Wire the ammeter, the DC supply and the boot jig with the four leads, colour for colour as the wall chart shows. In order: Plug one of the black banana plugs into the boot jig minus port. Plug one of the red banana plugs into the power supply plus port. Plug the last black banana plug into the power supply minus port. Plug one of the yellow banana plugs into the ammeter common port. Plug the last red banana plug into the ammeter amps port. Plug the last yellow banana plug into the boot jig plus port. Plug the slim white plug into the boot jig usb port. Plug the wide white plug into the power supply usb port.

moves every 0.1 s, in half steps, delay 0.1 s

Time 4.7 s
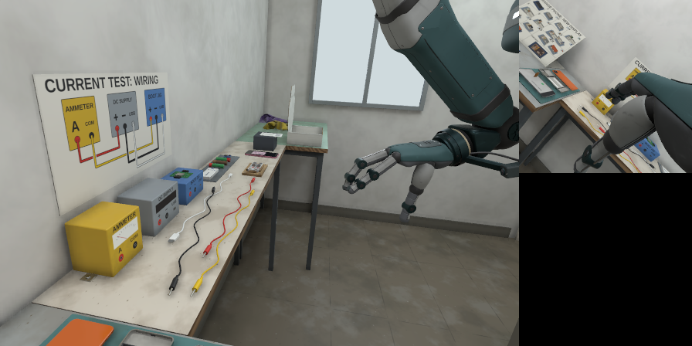C519 R553551370454588493412453495096t515488623i521606624m504606625e540455373

hold
R500506500
R500518500e500518500
R500536500e500536500
R500548500e500550500
R500554500e500554500
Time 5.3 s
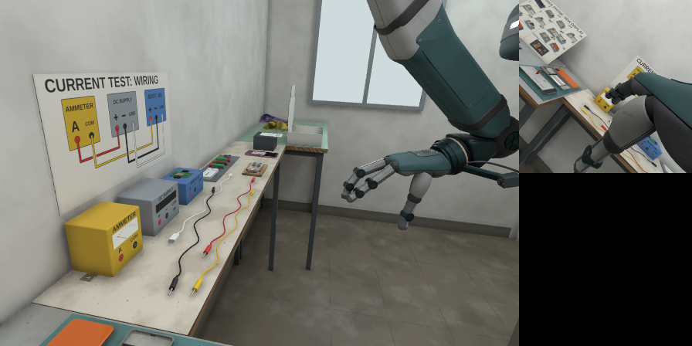C519 R553556370454588493412453495096t515488623i521606624m504606625e540459373

R500552500e500552500
R500544500e500544500
R500528500e498530500
hold
hold
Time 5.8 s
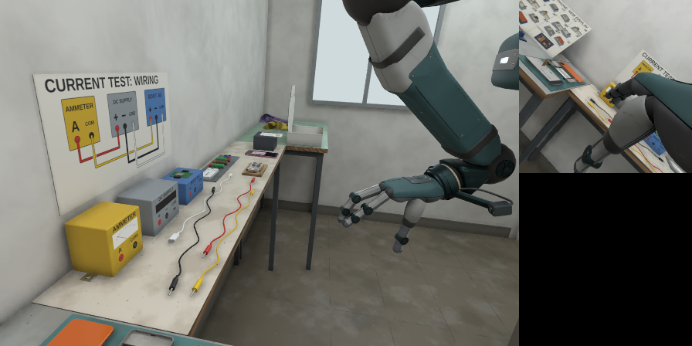C519 R553567370454588493412453495096t515488623i521606624m504606625e540471373

hold
hold
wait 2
Ri498500500m500487500
Ri496500500m500461491
Ri495500500m501443468
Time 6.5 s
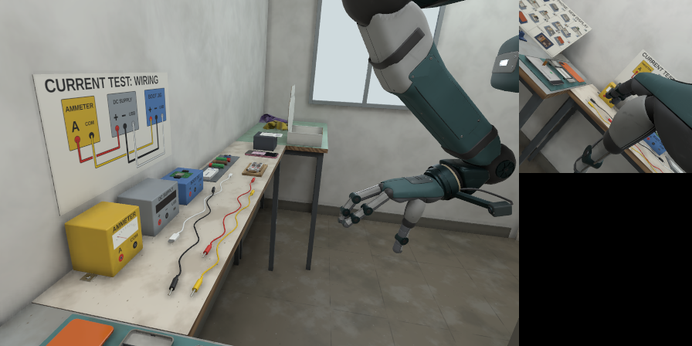C519 R553567370454588493412453495096t515488623i521606624m504606625e540471373

Ri496500500m502452453
Rm502475458
Rm501493477
hold
hold
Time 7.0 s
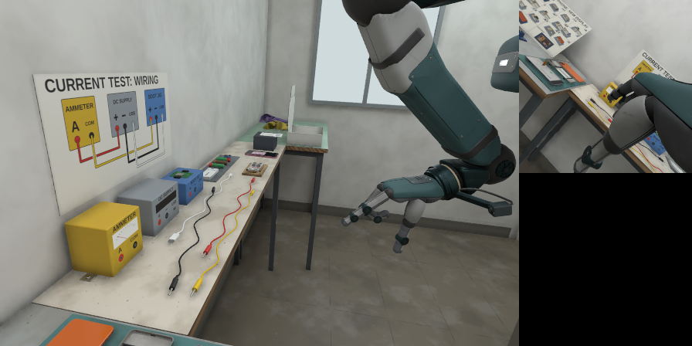C519 R553567370454588493412453495072t515488623i516605624m506544576e540471373

B502500499
B510500494
B522500486
B535499477
R495502505 B547499469
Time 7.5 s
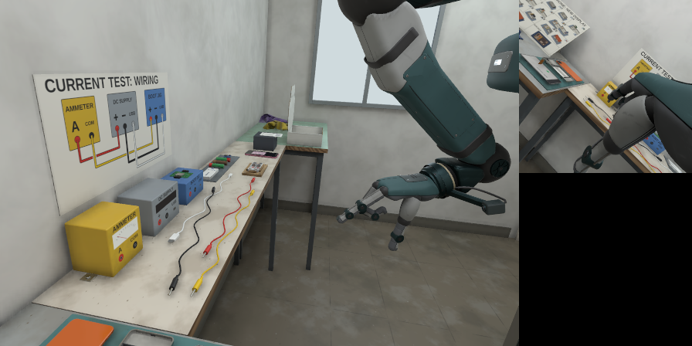C519 R550567373453588494412453497071t515488623i516605624m506544575e536471377

B557498463
B563498460
B566497457
B567497458
B565498459
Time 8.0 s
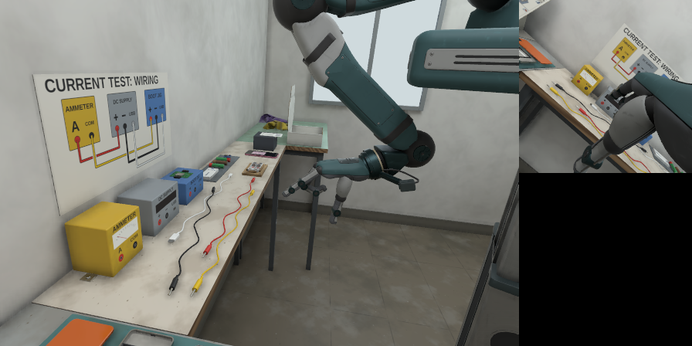C519 R527567401453588500412453508071t515488623i516605624m506544575e514471406

B559498464
B551498467
B541499474
B528499484
B514500492
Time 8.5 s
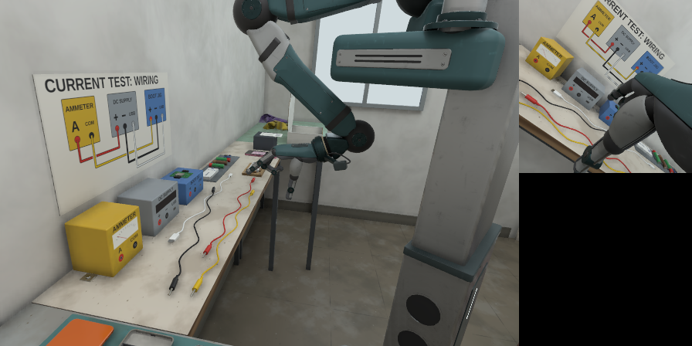C519 R507567431454588506414453519071t515488623i516605624m506544575e495471437

R503498495
hold
hold
hold
hold
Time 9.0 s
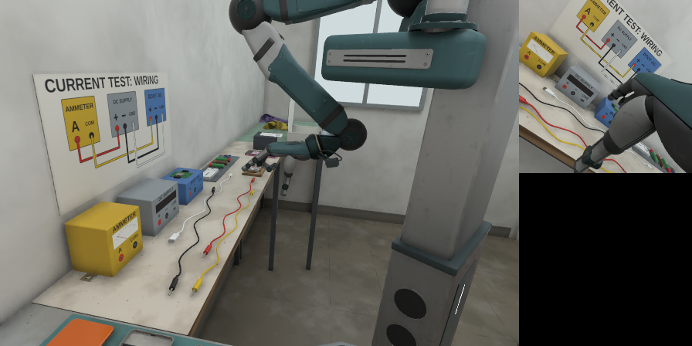C519 R505567434453588506414453520071t515488623i516605624m506544575e493471441

hold
R476510532504508489500
R451520568508514480500
R439522589509516474500
R444522594506516472500
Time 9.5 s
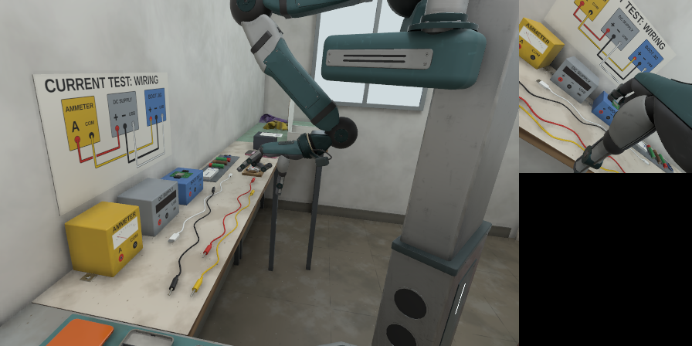C519 R501569440460591510412458523071t515488623i516605624m506544575e494464446

R451520594505514474500
R454520598505514474500
R458520601503512475500
R463520602500512473500
R467520603499510476500
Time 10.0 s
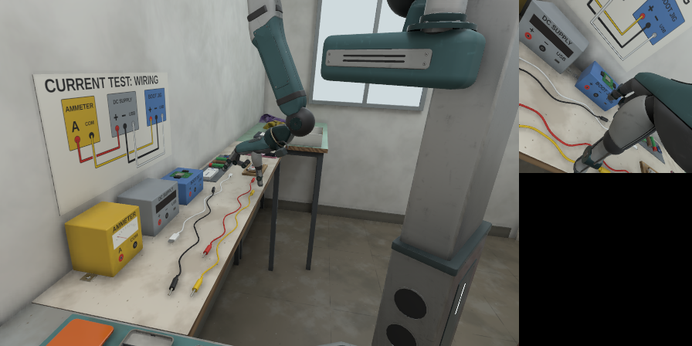C519 R489575465483597518408478533071t515488623i516605624m506544575e500446462

R471520604499508476500
R476520607499508476500
R478520609497508476500
R485520610495508478500
R489520609495506478500
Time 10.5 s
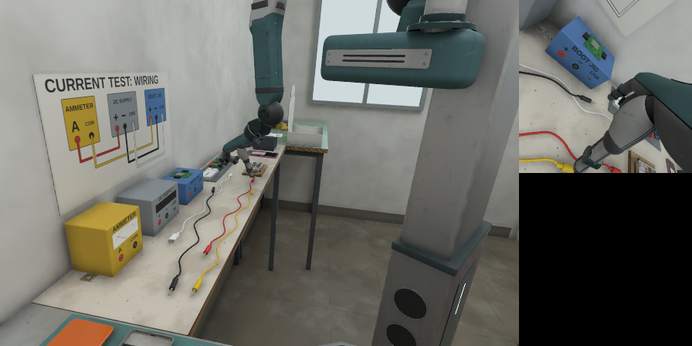C519 R482581491505599516409498540071t515488623i516605624m506544575e508441474

R493522610493506479500
R496520603494504481500
R500510567496504489500
R504502526
R503498503
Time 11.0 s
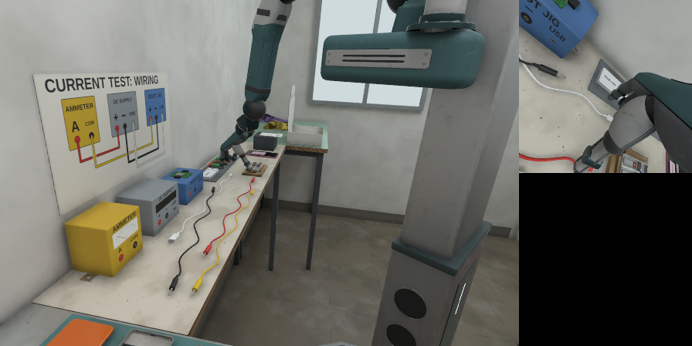C519 R481586516522597510411515544071t515488623i516605624m506544575e515445483

hold
R500504502
R500524500
R500542498500498500500
R500546498
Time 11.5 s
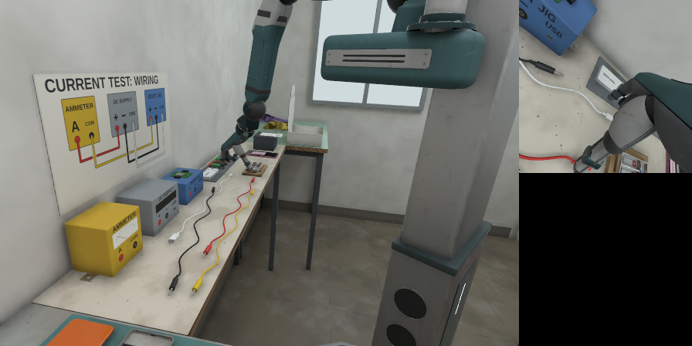C519 R481588516522597510412515544071t515488623i516605624m506544575e515447484

R500538498
R513528493500502500500
R530518487
R543510482500504500500
R549504479500504502500
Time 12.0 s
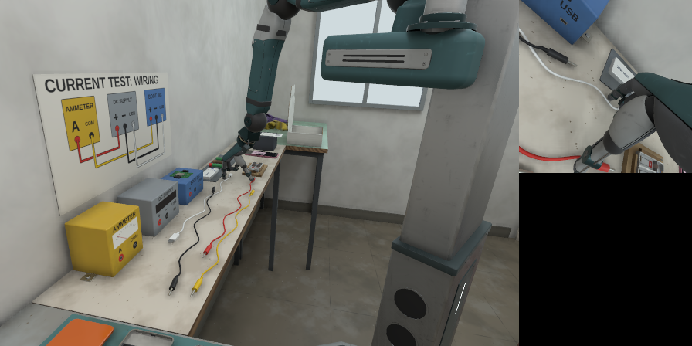C519 R483596515522597510412515544071t515488623i516605624m506544575e515455484

R552502476500506500500
R552502475
R542502466
R531500454500496500500i500497501
R516500443500492498500
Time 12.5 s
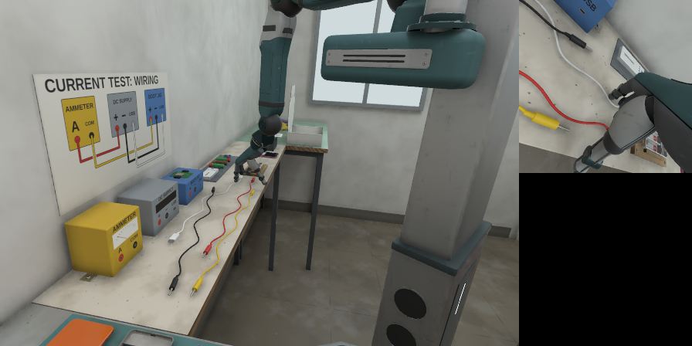C519 R495597508522597510413514547072t515488623i515607623m506544575e517453486

R505500438500488498500
R498502435500486498500
R496498435500486500500
R486484446500488500500i501499500
R471470461498488500500
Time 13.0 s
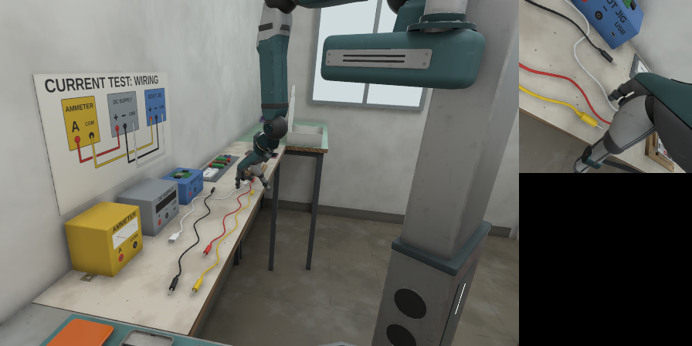C519 R497597493521597512409515539071t515488623i515605624m506544575e512452481

R445470481498488500500i500501500
R423480494500488500500
R410490501500488500500
R412494500500488500500
R441496500500492500500
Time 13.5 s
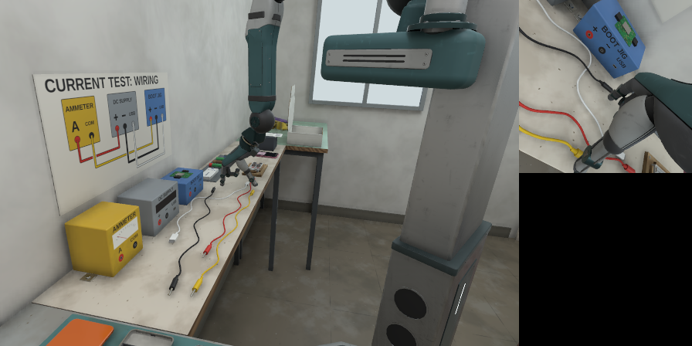C519 R485591488519597514406515530072t515488623i515606624m506544575e506447473

hold
hold
hold
hold
hold
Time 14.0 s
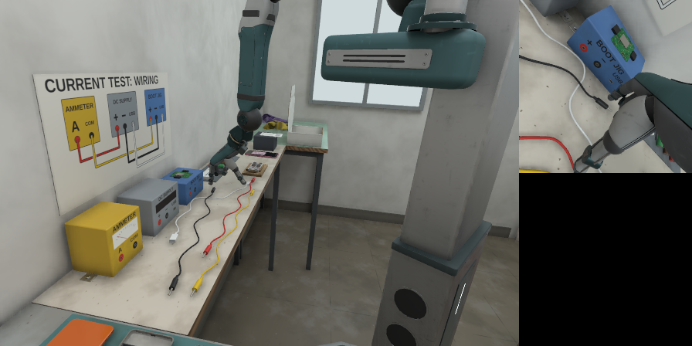C519 R475591489519597515404515525072t515488623i515605624m506544575e505447470

R494514499
R488526501
R492528500
R502524498
R518514496
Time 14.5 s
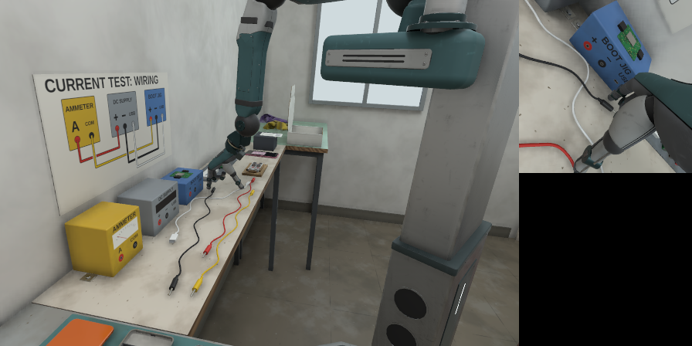C519 R474595489519597515404515525071t515488623i515605624m506544575e504451470

R529506494500502500500
R533500493
R531494491500502500500
R518472496500502500500
R504454499
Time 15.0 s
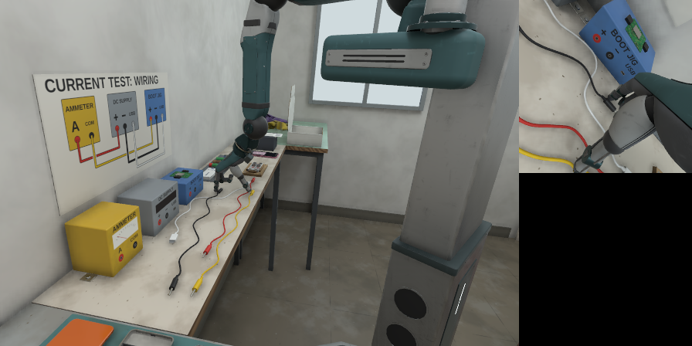C519 R481596487519597514405515527072t515488623i515605624m506544575e505452471

R498462502
hold
hold
hold
R497500503502498502500t500511501i500489501
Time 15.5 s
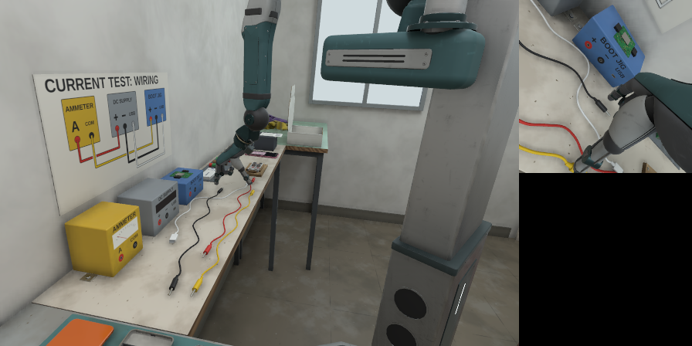C519 R480590487519597514405515527072t515488623i515605624m506544575e505446471

R491500506t500512501
R489500506503498503500t500513501i500487500
R489500506505498503500t500510497i500487490
R491502506505498503500t500511491i500486485
R490502508505498503500t501513483i501488484
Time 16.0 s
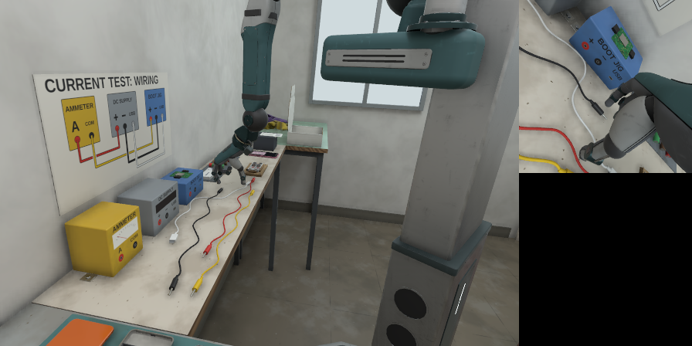C519 R478590489517597517404512526045t515504623i515585621m506544575e505446471

R490502508505498503500t500510485i501491490
R490500508505498503500t501511489i502490496
R491500506505498503500t500511496i501491499
R489500506505498505500t501510499i500495500
R489500506505498505500t501508500i500495500
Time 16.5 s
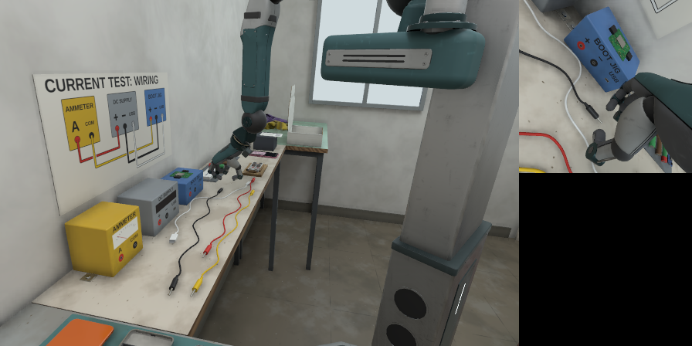C519 R476590491513597521403508524019t517522606i517569607m506544575e505448471

R490500508505498503500t500500499i501497499m500500499
R490500508505498503500t500497500i500497500
R491502506505498503500t500500499
R491502506505498503500t501502500
R491502506505498503500t500504500m500500501
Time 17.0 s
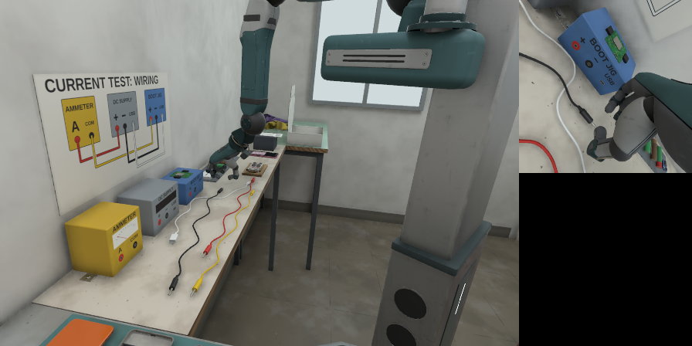C519 R473590493510596525403504522015t517525606i517566608m506543574e505449471

R490500508505498503500t500504499i501495498m500500499
R490500508505498503500t501510496i502489495m500500497
R489500506505498503500t500501500i500498500m500501500
R491500506505498503500i499504502m500500502
R495500503m500500502
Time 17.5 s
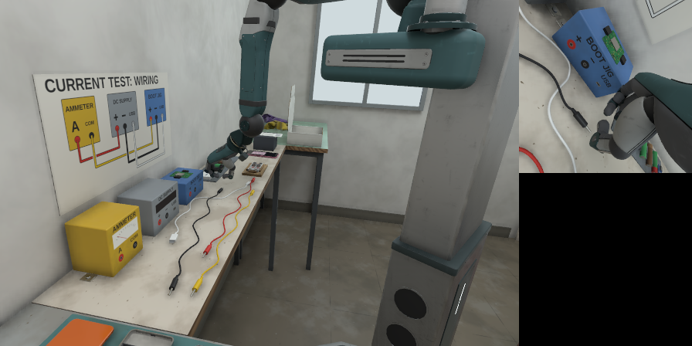C519 R470590495507596529402501520005t518532604i518560606m506544572e505451471

Rm500500501
hold
R500500500
R500504500500500500500
R499522494500498500500
R497542486
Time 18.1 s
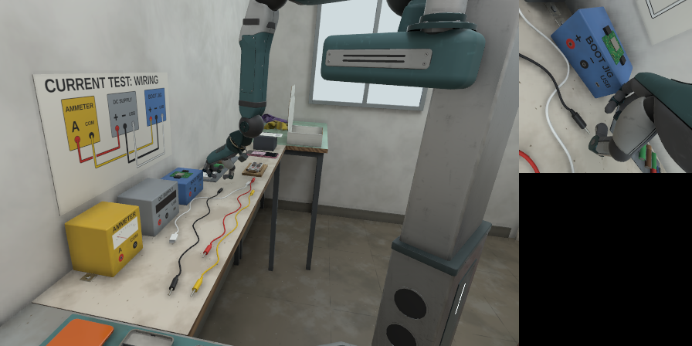C519 R470591495506595530402500520011t517529606i517566608m506544574e505452471

R497548486
R498544490500498500500
R499534496
R502528498
R500514498
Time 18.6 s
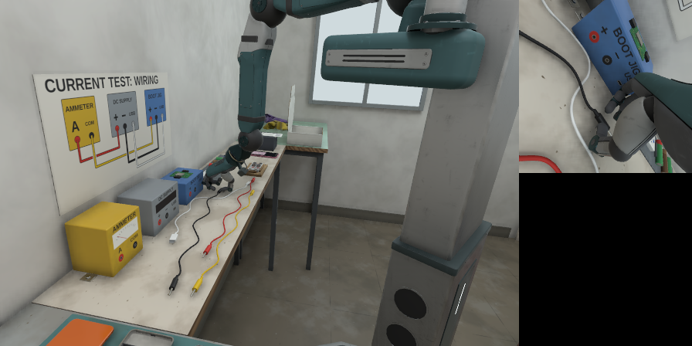C519 R469602493506595530402500518011t517529606i517566608m506544574e504462470

R500506498
hold
hold
Rt500505500i500496501
hold
hold
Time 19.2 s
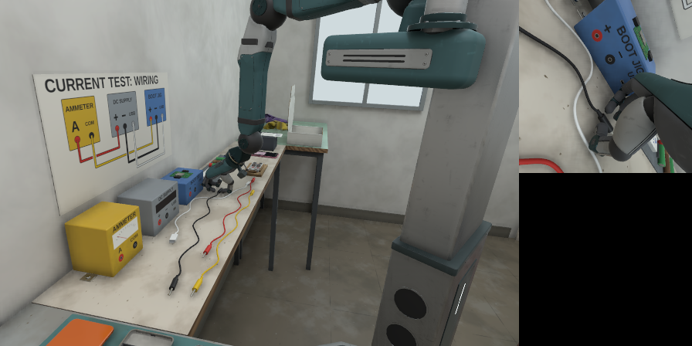C519 R469603493505595530402499518008t517530606i518564607m506544574e504464470

Ri500496500
Rt500501500i500496500
Rt500501500i500496500
Rt500497500i500496501
Ri500496501
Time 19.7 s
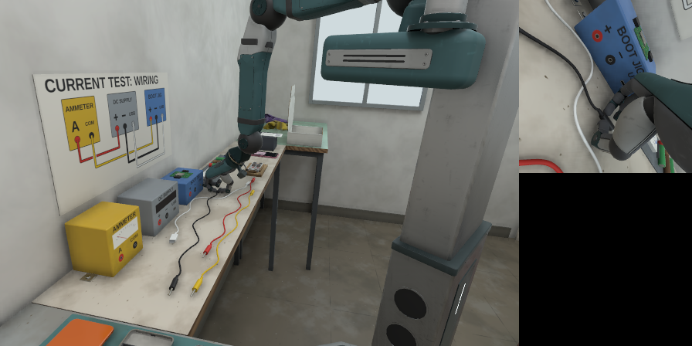C519 R469603493505595530402500518002t517534606i518559607m506544574e504464470

hold
Ri500496501
Ri500496501
hold
Ri500501500
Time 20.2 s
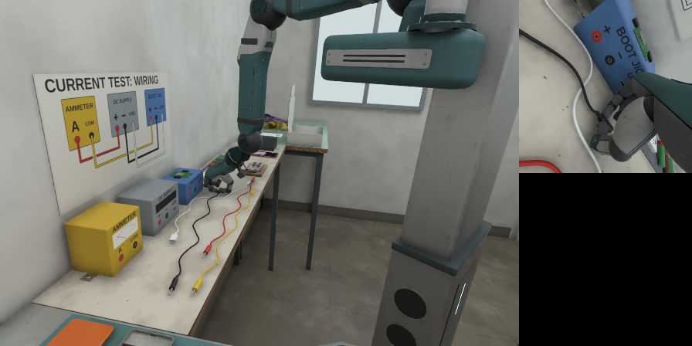C519 R468602493505595530402499518003t517531606i519554608m506544574e504464470

Rt500503499i500499499m500500499
Rt501504499i501498499m500500497
hold
Rm500500497
Ri500497499m500500497
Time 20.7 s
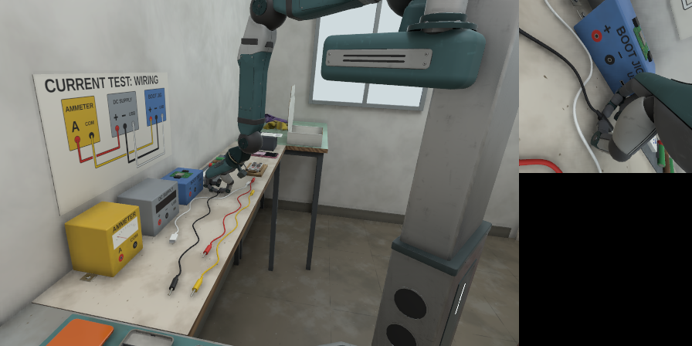C519 R469603493505595530402499518001t518533606i519555607m506544572e504464470

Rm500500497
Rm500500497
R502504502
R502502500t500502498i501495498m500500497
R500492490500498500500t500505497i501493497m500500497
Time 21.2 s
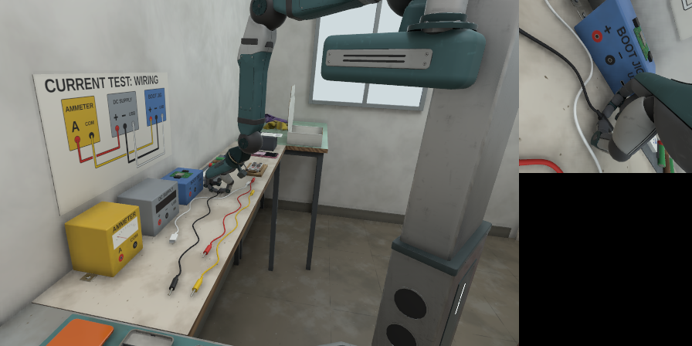C519 R469603493505595530402500518001t518533606i519555607m506544568e504464470

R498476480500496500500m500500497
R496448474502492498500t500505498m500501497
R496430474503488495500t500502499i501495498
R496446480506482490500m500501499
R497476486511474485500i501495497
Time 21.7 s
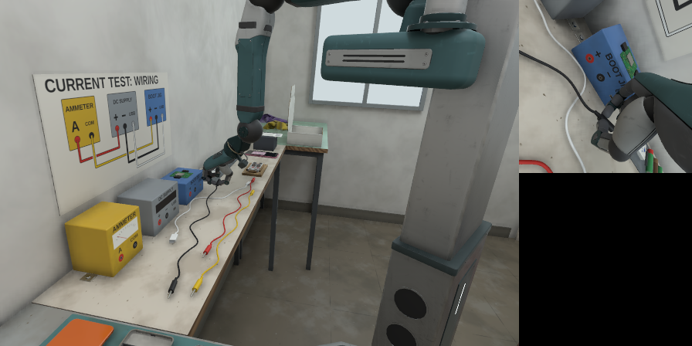C519 R468592487505595532401501511001t518534606i519555608m506545563e502454467

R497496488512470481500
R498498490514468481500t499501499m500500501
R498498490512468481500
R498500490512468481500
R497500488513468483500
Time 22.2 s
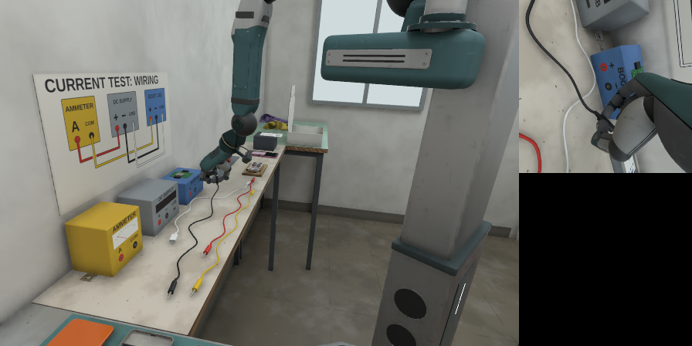C519 R468590485510589544403518486001t518534606i519554608m506545564e501449464

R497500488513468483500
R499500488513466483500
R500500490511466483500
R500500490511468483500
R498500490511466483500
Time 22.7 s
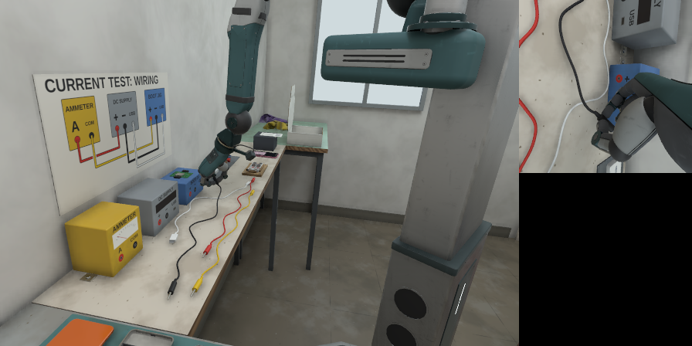C519 R467590483508583555413533463001t518534606i519554608m506545564e500448461

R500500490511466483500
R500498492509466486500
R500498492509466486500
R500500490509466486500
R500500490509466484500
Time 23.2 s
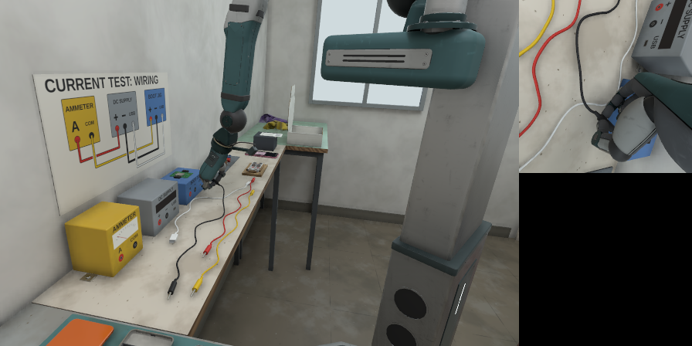C519 R467590481500576565435550442001t517534606i519554608m506545564e499447459

R500500492509464484500
R500500492509464486500
R502500491507464486500
R502498491507466486500
R500500492507466486500
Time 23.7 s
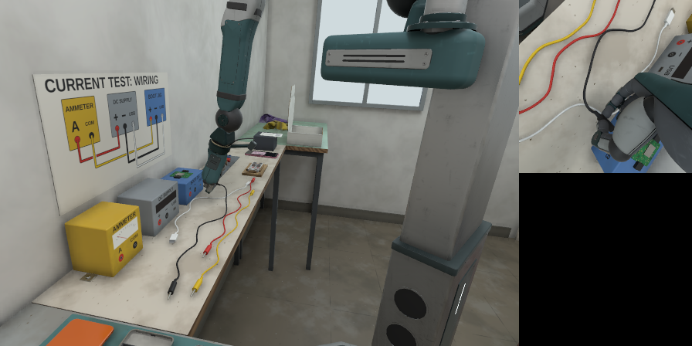C519 R466589479489572569463561430001t517534606i519554608m506545564e498447457

R495510495506468489500
R487522497504472489500
R480534500503484493500
R474540504
R484528503500500500500m500500501
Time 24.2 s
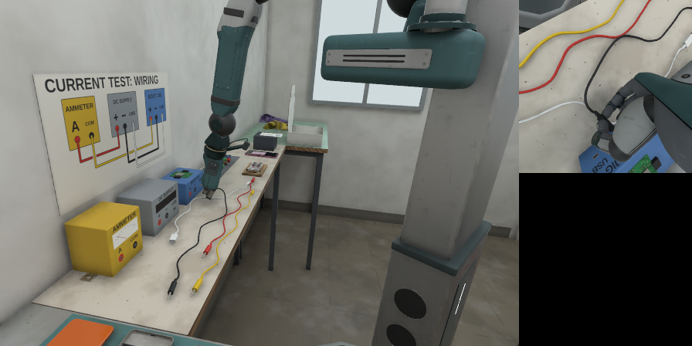C519 R463594478479571568485566426001t517534606i519554608m506545564e497451455

hold
hold
R500500498
R498500500500500498500
R496502501496506491500
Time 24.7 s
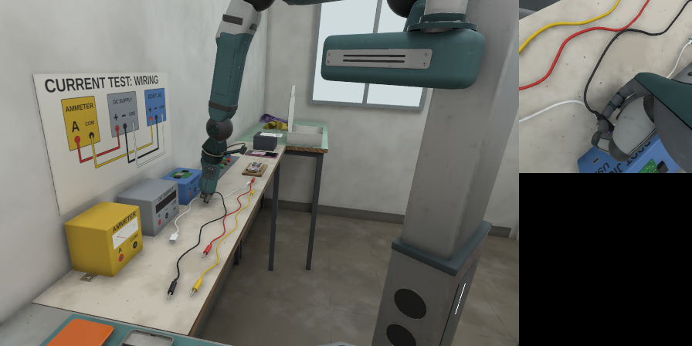C519 R461597478480571568485566426001t517534606i519554608m506545565e496455455

R494500501490512484500
R494500501490516480500
R494500501490514480500
R496500501493510485500
hold
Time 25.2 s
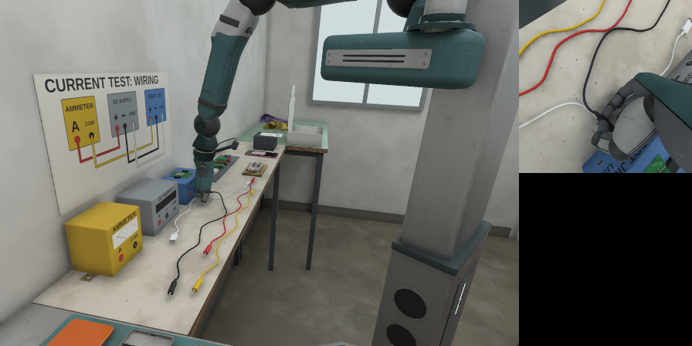C519 R461597478497577563486562423001t517534606i519554608m506545565e496457455

hold
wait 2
R498498500
R494498501
R490500502
R488500503
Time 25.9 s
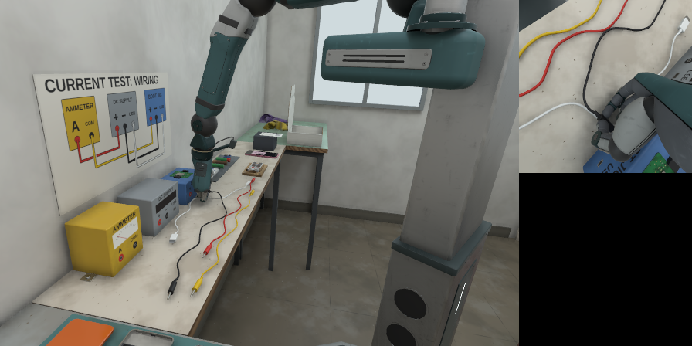C519 R460597478499578563486562423001t517534606i519554608m506545565e496458455

R488500503
hold
hold
hold
R498498500504492511500t499503499i501493496
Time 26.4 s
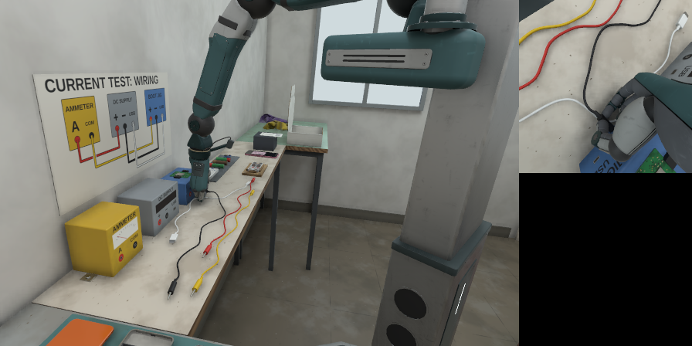C519 R458597479499578563486562423001t518534606i519554608m506545565e496459455

R496498501510484520500t500506497i502490494
R496498499514478528500m500500499
R496498499514480526500t500509496i503488493
R496498499510488516500t500511495i502487492m500500498
Rt500513493i503486490
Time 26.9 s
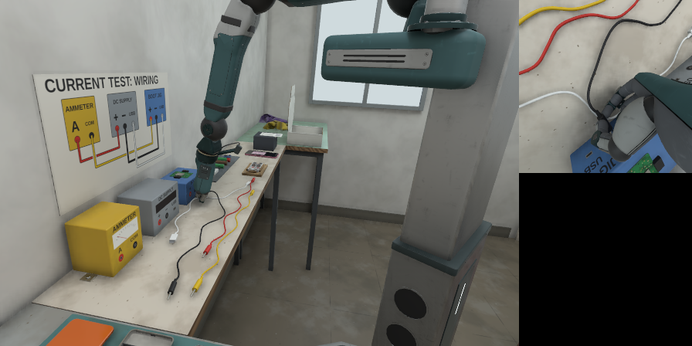C519 R457597479477570568485567427001t518534607i519554608m506545564e496456454

Rt500515492i504484488
Rt500516491i504483487
Rt501518489i505481485
R494498501
R490498502
R486498503
R486498503
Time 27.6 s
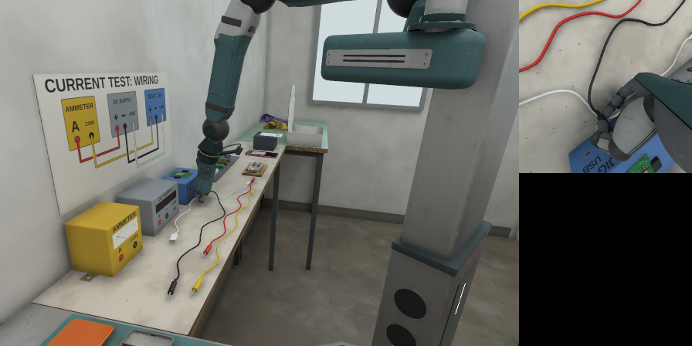C519 R457597479475569568485567427001t518534607i519554608m506545563e496456454

R484498503
R480496504
R477498505
R475498505
R478496505500500502500
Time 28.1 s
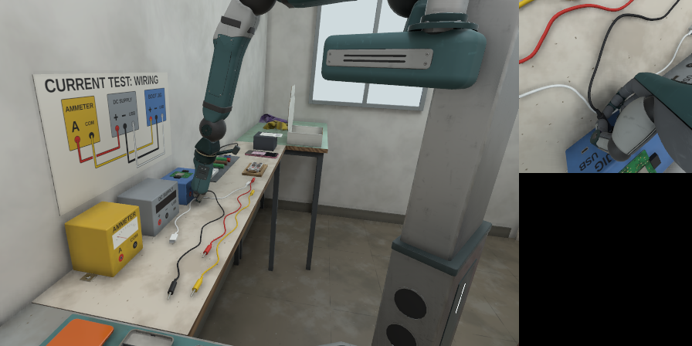C519 R455597479476569568485567427000t520534606i519554608m506545563e496457454

hold
Rt498517491
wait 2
R494496501
R502496500
R504498499
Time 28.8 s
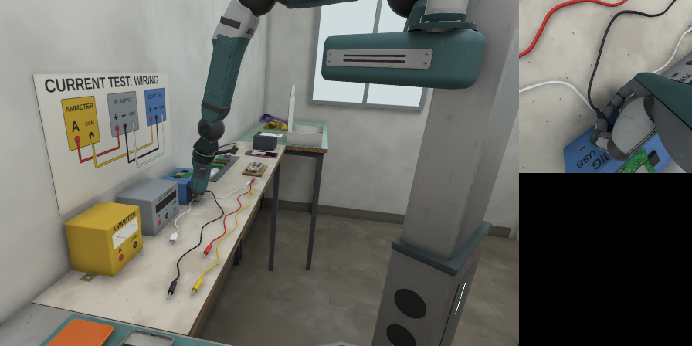C519 R454597479475569568485567427000t520534606i519554608m506545563e496458454

R502498500
hold
hold
Rt499509496i502489493
Rt501500500i500499500
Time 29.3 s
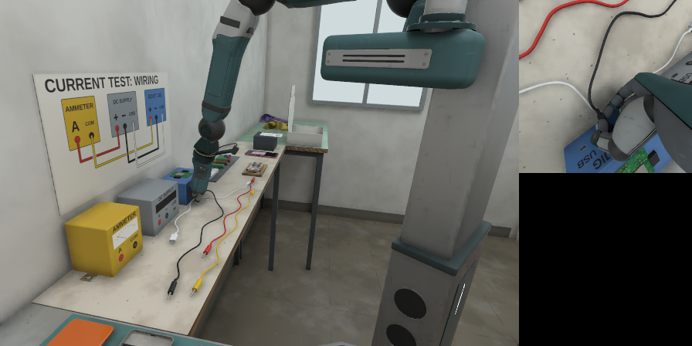C519 R454597479475569568485567427000t519534606i519554609m506545563e496457454

Rt500498500i499502500
Rt500495500i498504500
Rt499492501i498511499m500499503
Rt498492501i499511498m500499506
Rt498499500i499507499
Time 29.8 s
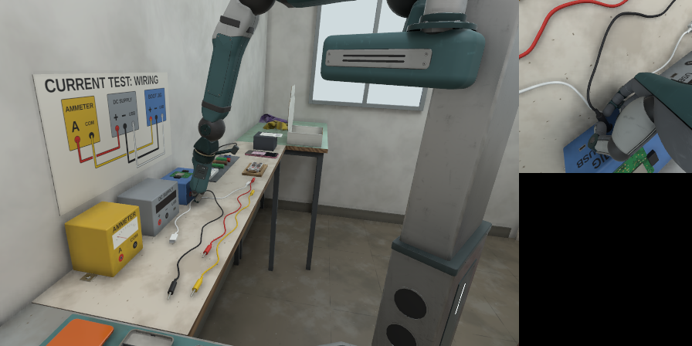C519 R454596479475569568485567427007t519530607i518559609m506545563e496457454

Ri500501499m500500506
Rt500504499i500499500m500500506
hold
hold
R511482485500498500500m500500502
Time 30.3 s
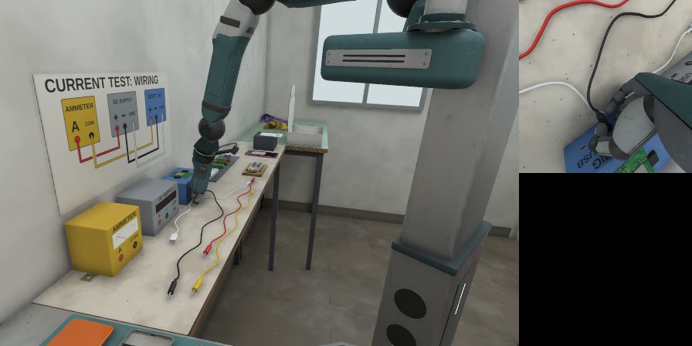C519 R454597479475569568485567427010t518529607i517565608m506543573e496457454

R525462472500496500500
R534440468498500502500
R539436471497510503500
R525458466493522506500
R509488457488530509500
